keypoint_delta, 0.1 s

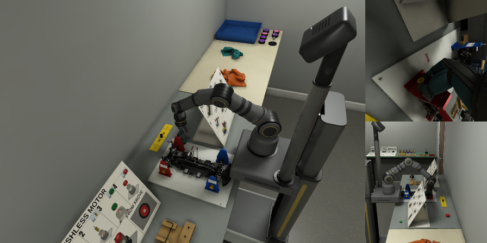R -78 1017 910, -52 82 -25, 83 42 -36, 6, tips 12 26 104, 13 52 105, 5 37 58. Base. Camera 1066, -4 68 73, 100 6 0

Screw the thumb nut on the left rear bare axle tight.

R465490515572530471566511473t503521492i503482493m500500497 B500500500
